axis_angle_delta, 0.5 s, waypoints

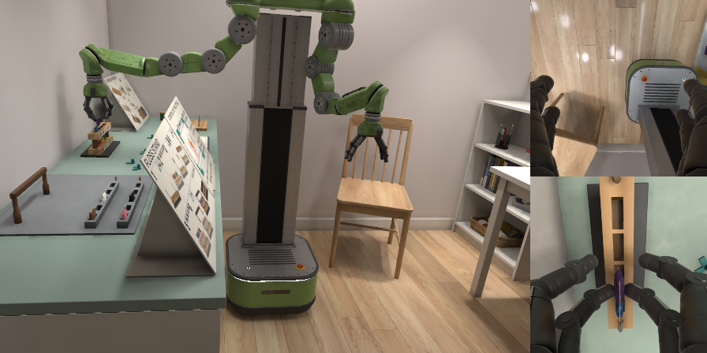R 47 -789 145, -13 0 -99, -2 100 0, 40, tips 18 -28 147, 18 28 147, -18 12 148, -18 -11 147. L 351 294 82, 0 0 -100, 0 -100 0, 126, tips 18 74 147, 18 -74 147, -18 -74 147, -18 74 147. Base. Camera 1786 -316 502, -93 14 -33, 12 99 6

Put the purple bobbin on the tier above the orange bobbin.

right position: 0.2 0.0 -0.8; rotation: 0.96 0.03 -0.28 1.7; gripper: 4.0; thumb: 0.0 -0.1 0.0; index: 0.0 0.0 0.0; middle: 0.0 -1.4 -0.6; ring: 0.0 1.5 -0.6
left position: 0.0 0.0 0.0; rotation: 0.25 0.96 -0.09 0.1
base: 0.0 0.0 0.0
